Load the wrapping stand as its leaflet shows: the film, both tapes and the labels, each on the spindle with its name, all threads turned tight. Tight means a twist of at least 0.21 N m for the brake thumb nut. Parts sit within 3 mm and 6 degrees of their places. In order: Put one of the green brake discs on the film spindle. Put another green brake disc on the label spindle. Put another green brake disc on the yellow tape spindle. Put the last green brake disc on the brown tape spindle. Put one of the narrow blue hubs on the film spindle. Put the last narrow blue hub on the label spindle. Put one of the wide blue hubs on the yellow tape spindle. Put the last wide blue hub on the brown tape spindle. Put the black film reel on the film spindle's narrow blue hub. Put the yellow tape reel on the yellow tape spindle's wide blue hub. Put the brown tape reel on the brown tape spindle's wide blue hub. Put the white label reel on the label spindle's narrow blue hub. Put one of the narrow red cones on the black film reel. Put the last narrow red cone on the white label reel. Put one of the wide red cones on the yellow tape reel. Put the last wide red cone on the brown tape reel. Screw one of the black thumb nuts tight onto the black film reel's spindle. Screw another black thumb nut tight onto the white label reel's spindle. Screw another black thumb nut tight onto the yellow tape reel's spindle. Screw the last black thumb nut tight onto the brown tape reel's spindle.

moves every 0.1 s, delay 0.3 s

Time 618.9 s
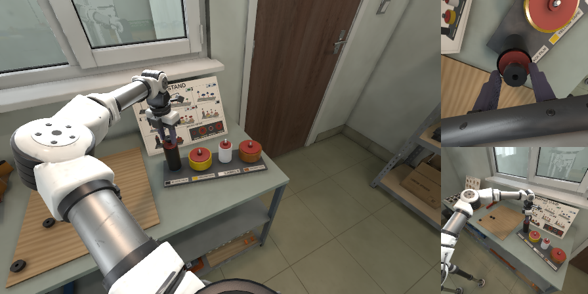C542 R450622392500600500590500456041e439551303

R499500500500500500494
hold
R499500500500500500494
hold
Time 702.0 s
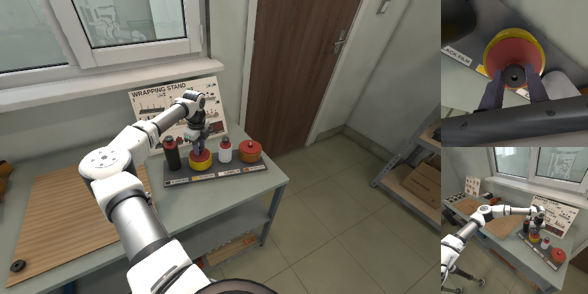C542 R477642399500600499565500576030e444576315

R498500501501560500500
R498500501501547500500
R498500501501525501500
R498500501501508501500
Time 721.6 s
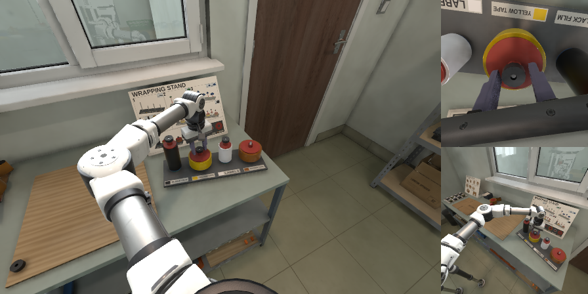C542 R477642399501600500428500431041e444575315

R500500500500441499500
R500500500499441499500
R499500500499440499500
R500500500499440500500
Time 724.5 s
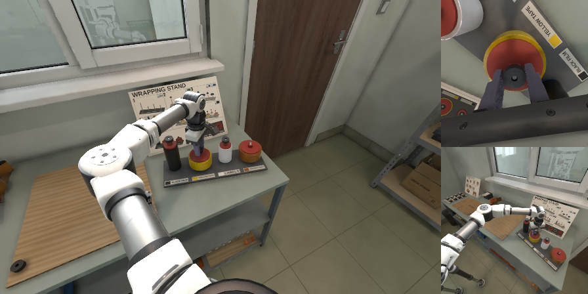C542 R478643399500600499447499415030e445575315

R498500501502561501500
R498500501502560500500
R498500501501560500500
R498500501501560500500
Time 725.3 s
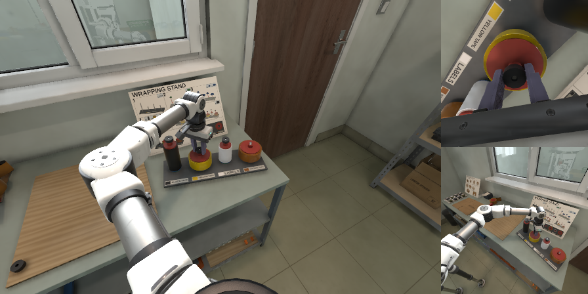C542 R477643399500600499419501559030e444576315

R498500501501560501500
R498500501502561501500
R498500501502561501500
R499500501501561501500
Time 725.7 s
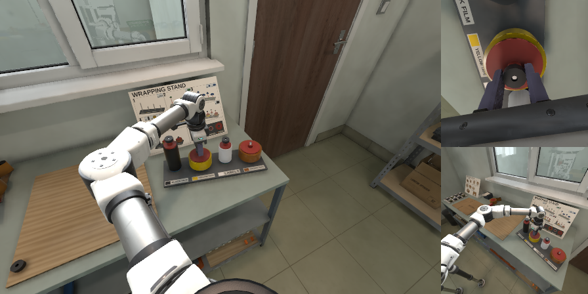C542 R477643399501600499488501599030e444577315

R500500500501560501504
R500500500501560501500
R500500500501560500500
R500500499501549500504
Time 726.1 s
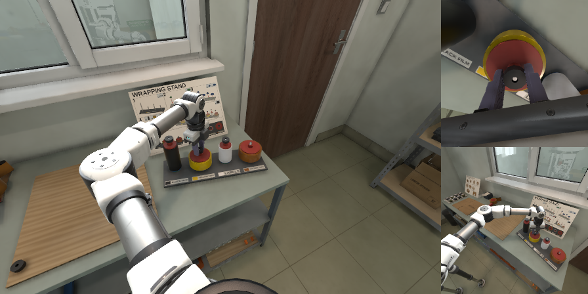C542 R477643399500600500565500576029e444577315

R499500499501527500504
R499500499
R499500499500502500500
hold
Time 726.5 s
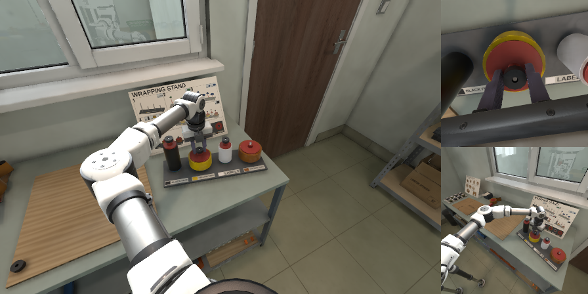C542 R477643399500600500597500523031e444578315

hold
hold
R499500499500507500490
R499500499500513500500
R498500499500517500500
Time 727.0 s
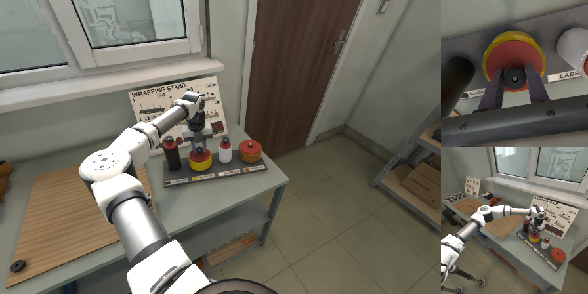C542 R477643399500600500598500522031e444578315

R498500499500518501500
R498500499500518501500
R498500499500516500500
R498500500500511500500
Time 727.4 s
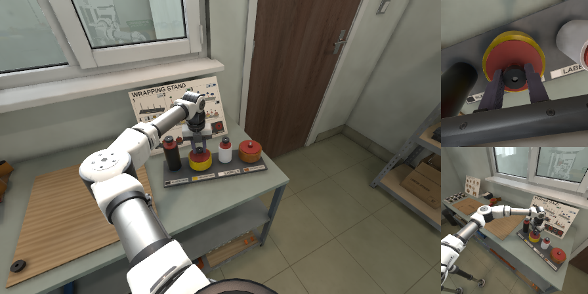C542 R477643399501600500600499504030e444578315

hold
R498500499
hold
R498500499500502500490
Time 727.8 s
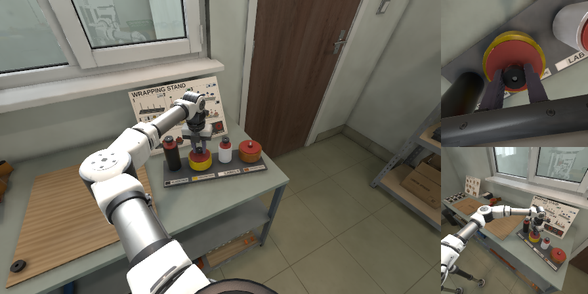C542 R477643399500600500599500487029e444578315

hold
hold
R498500499500501500519
hold
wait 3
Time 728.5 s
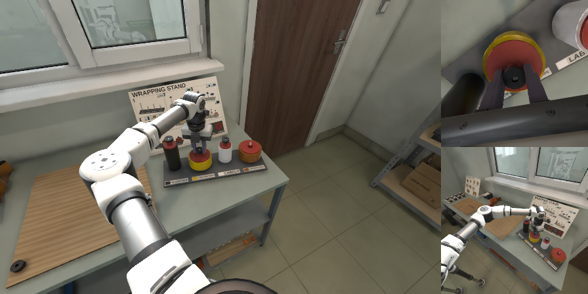C542 R478643399500600500599500486029e444578315

hold
hold
hold
R500488500500500500504
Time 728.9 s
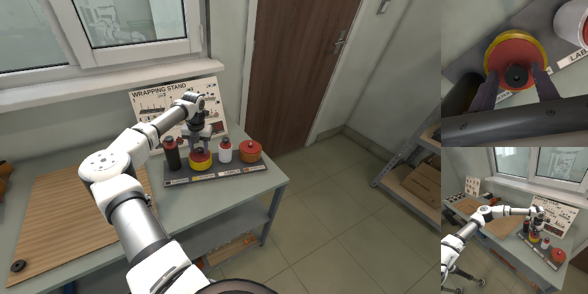C542 R477643399500600500599500485048e444578315

R500476500500499500500
R497467499500493500500
R493468498499487500500
R490469498499483500500
R489469498500482500500e497488496
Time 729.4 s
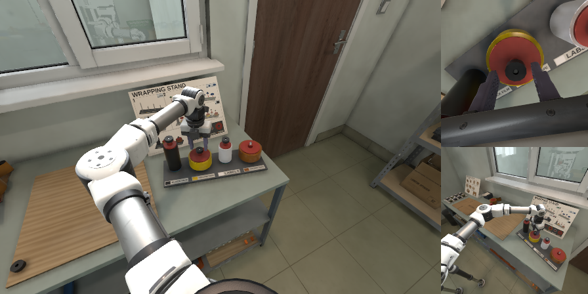C542 R477635399500600500599500488052e444574314

R487469497500482500500
R485470496500482500500
R482472496500482500500
R479475495500482500500
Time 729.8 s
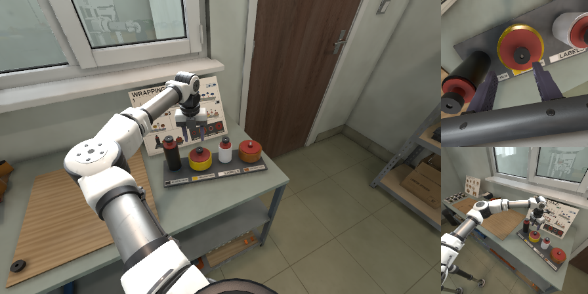C542 R472623398500600500599500513052e442568312

R474480494499482500500
R471486493499482499500
R469494493500482500500
R470501494500483500500
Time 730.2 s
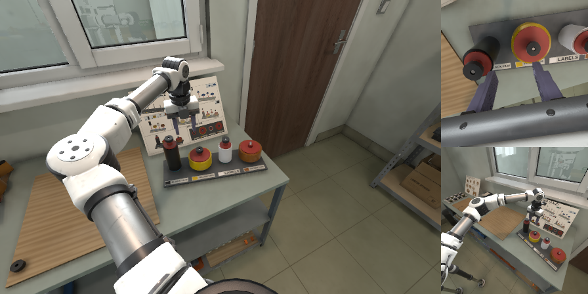C542 R464612396500600500593500537052e440563309

R476507495500487500500
R483508496500490500500
R491505498
R497502500500498500500
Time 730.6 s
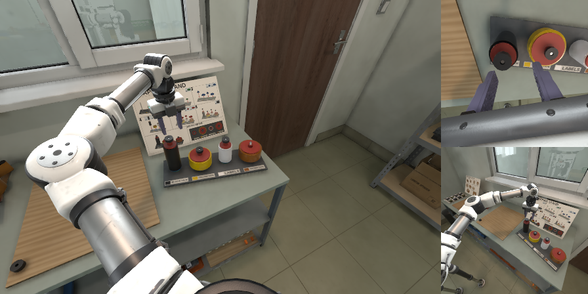C542 R453612393500600500582500557052e436562305

hold
R500500500
hold
hold
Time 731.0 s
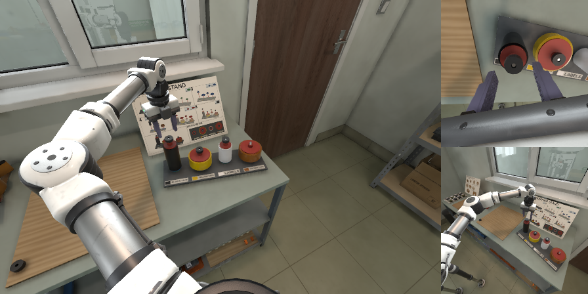C542 R450613393500600500579500561052e435563304

R500511500
R499521500
R499525499
R500520499
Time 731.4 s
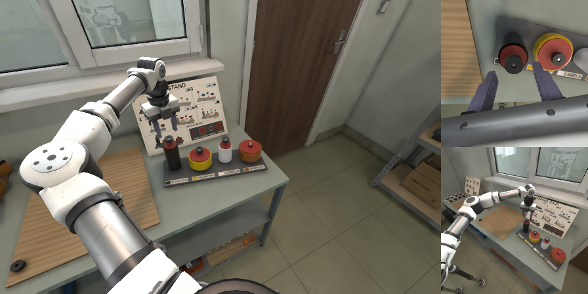C542 R450614393500600500579500561052e435563304

R500512500
hold
hold
R500500500500500500460
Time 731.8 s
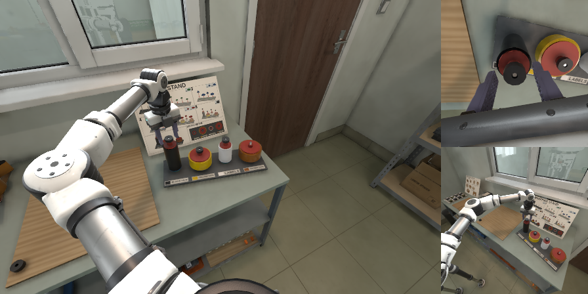C542 R450622392500600500579500561052e434567303

R500500500500500500460
R500500500500500500460
hold
R500500499500500500460
hold
R500500499499501500500
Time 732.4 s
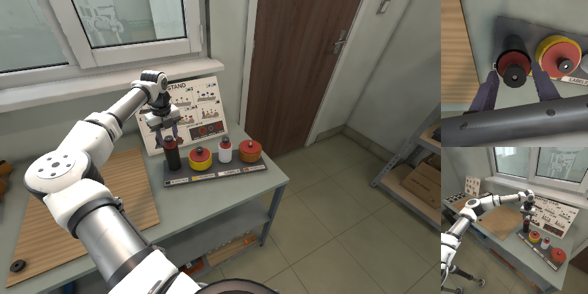C542 R450622393500600500579500561033e434567303

R500500499500508500500
R500500500500516500500
R500500500500522501500
R500500500500524501500
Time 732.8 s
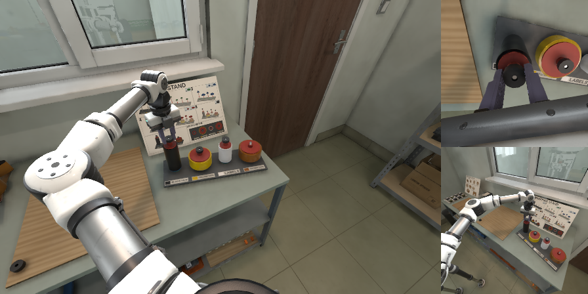C542 R450622393500600500580500560029e434567303

R500500499500524500500
R500500499500523500500
R500500499500516500500
hold
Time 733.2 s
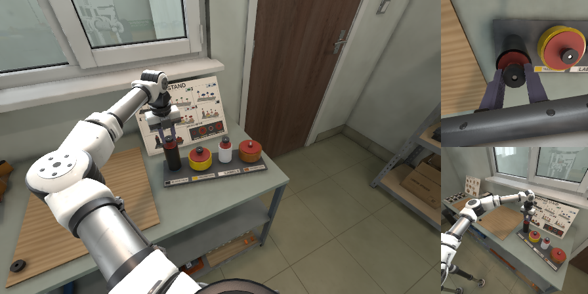C542 R450622393500600500593500537029e434568304

hold
R500500500501504500519
hold
hold
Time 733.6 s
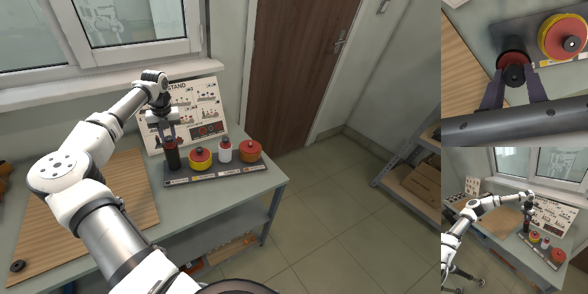C542 R450622392500600499597500523029e434568304

hold
R500500500500501500500
hold
hold
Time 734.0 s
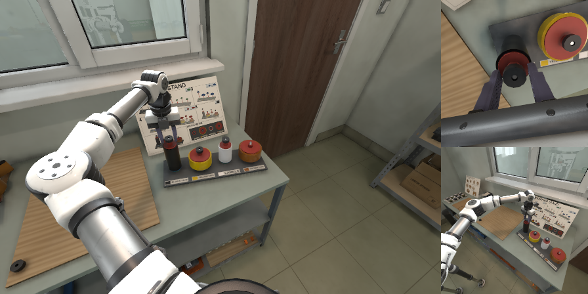C542 R450622393500600500598500521048e434568304

hold
R500488500500500500504
R499478498
R493477493500496500500
R484486485500491500500
R474494476500486500500
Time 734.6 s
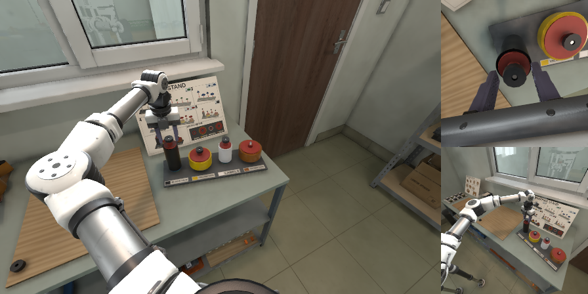C542 R450620392500600500598500520048e435566303

R468499469500483500500
R464503465499481500500
R464505464499481500500
R463506464500481499500
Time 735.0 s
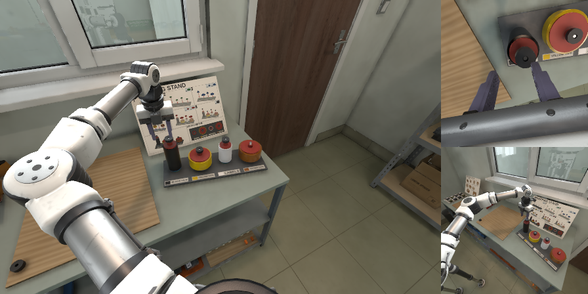C542 R443615385500600500594500534048e428564294

R463507464500481499500
R463508464500480500500
R464509464499480500500
R463509465499481500500
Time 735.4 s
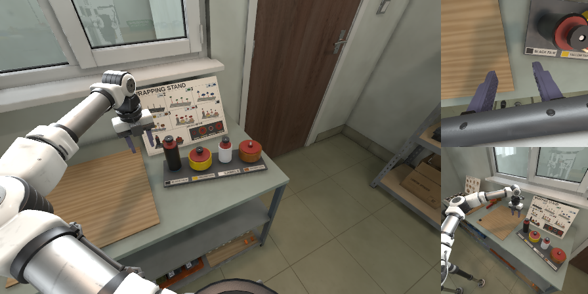C542 R429616371500600501582500557052e421564279

R463510465499481500500
R463511465500481500500
R464511464500480500500
R464511464500480500500
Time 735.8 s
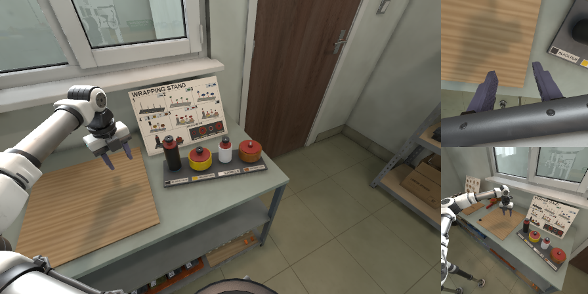C542 R414620357500600500564500577052e416565265

R464512465500481500500
R464513465500481500500
R464514465500481500500
R464515465500480500500
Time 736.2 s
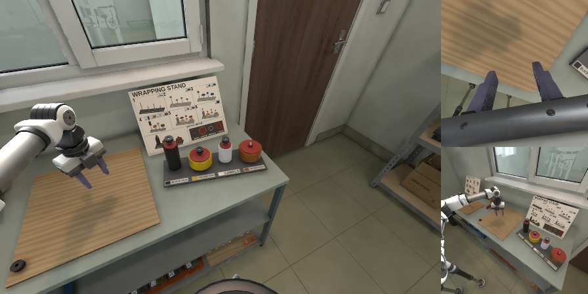C542 R400625342500600500540500592052e414567252

R464516466500480500500
R464516466500481500500
R465516466500481500500
R465518466500481500500
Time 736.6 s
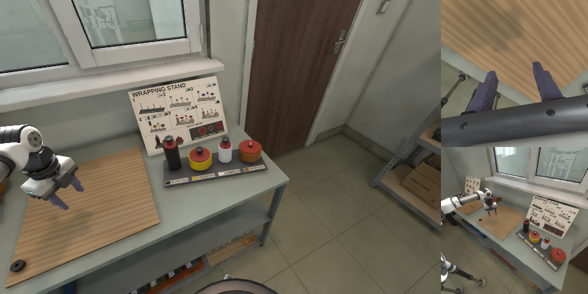C542 R385630328500600500514500599052e414570241

R465519467500480500500
R465520467499480500500
R467522467499481500500
R468524468500481500500
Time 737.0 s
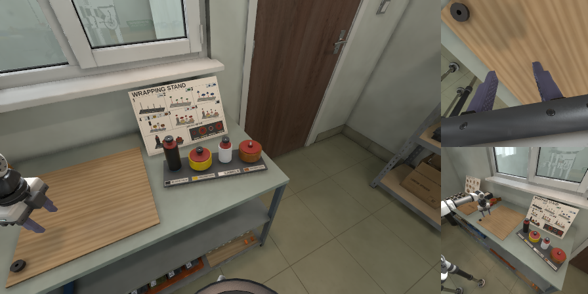C542 R371637315500600500488500599052e415574235

R469524470501482500500
R475522475500485500500
R482517482500489501500
R491509491500493501500
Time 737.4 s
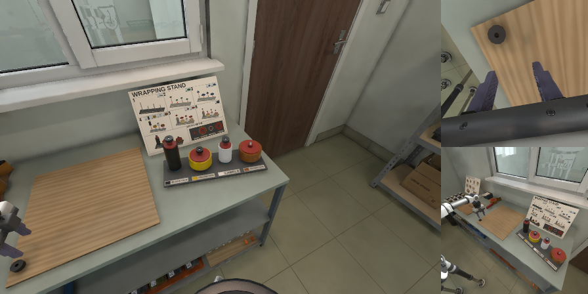C542 R358646302500600500461500592052e415579232

R496503496
hold
R500500501
hold
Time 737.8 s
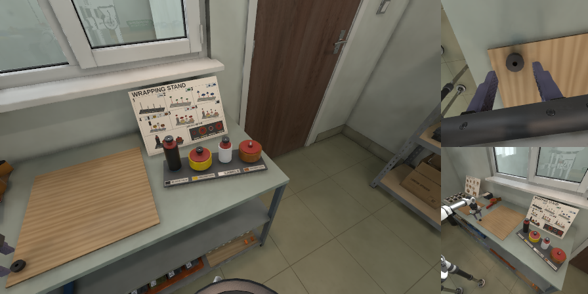C542 R352652295500600500449500586052e415581231

hold
R501508501
R502517503
R502521503
R501519501
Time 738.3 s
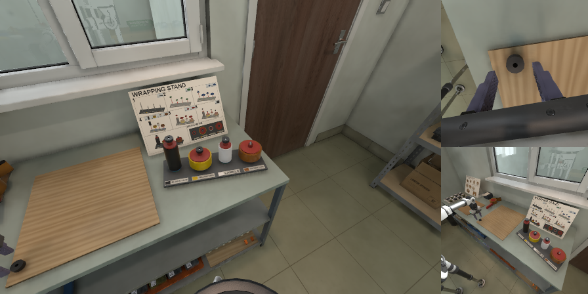C542 R352653295500600500449500586052e415581231

R500517499
R500515500
R500509500
hold
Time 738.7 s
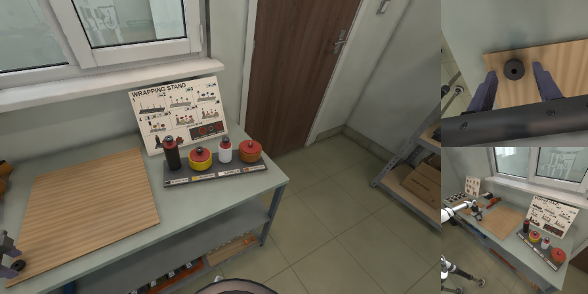C542 R353661296500600500449500586052e415585232

R500500500
R500500500500501500492
hold
hold
hold
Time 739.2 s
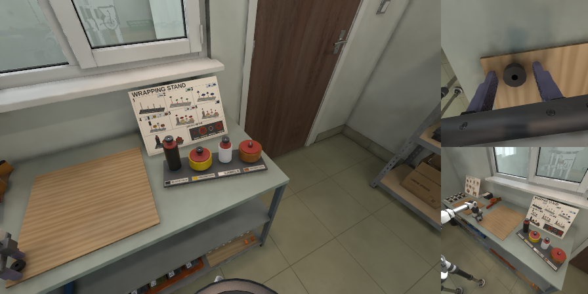C542 R353663296500600500449500586052e415587233

R500500500500500500492
hold
R500500500500500500492
hold
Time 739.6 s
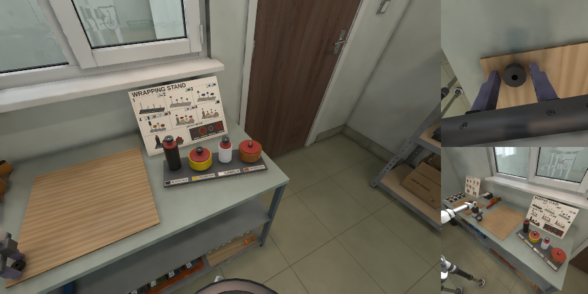C542 R353663296500600500450500586037e415587233

R500500500500500499492
hold
hold
hold
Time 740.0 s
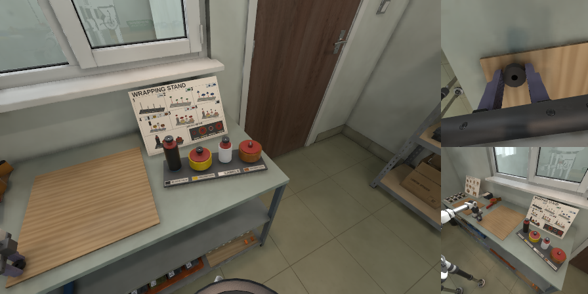C542 R353663296500600500450500586031e415587233

hold
R500500501e500491501
Re499485503
R500496501
R501486500500499500500
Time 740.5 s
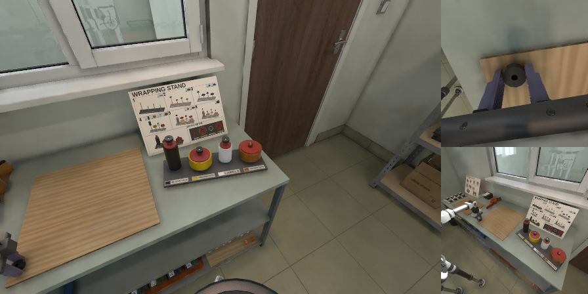C542 R353663296501600500450500586031e415586233

R507478503500498500500
R517477508500496500500
R530482515500493500500
R541485521500490500500e502464497
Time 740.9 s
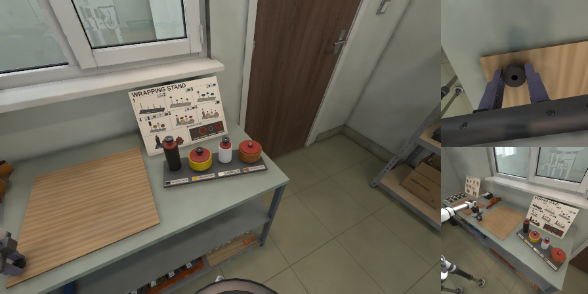C542 R353660296500600500449500586031e415581233

R549486525500489499500e503459501
R552486526500489499500
R553488527500489499500
R552489527500488499500
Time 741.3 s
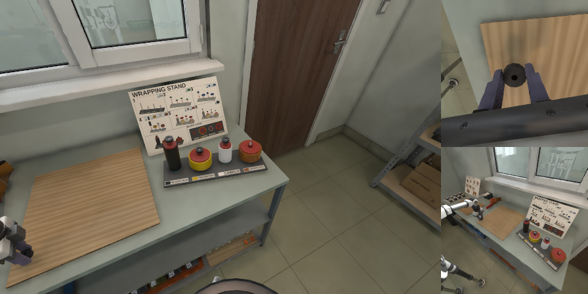C542 R366653303499600500440500580031e416568231

R553489528500488499500
R553490527500488499500
R553490528500489499500
R552491528500488499500
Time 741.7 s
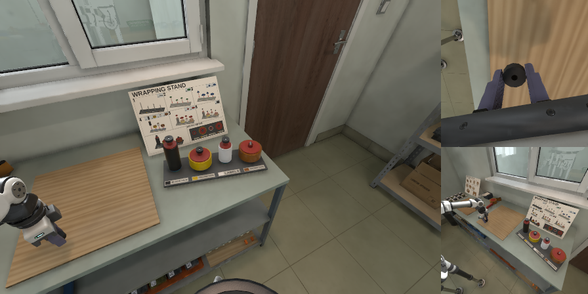C542 R386648313500600500428500569031e417561233

R552491528500488500500
R552491528500488500500
R552491528500489499500
R551491529500489499500
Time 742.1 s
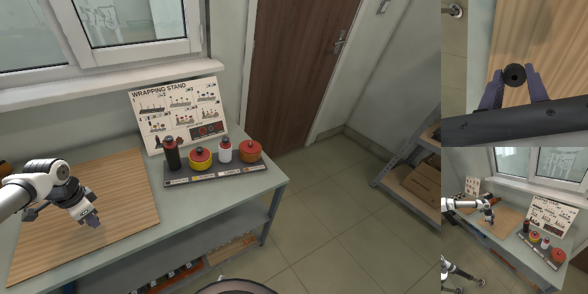C542 R407644325500600500418500557031e417555241

R552492529500488499500
R552492529500488500500e503499534
R552493529500488500500e501509534
R551493529500489499500e503509536
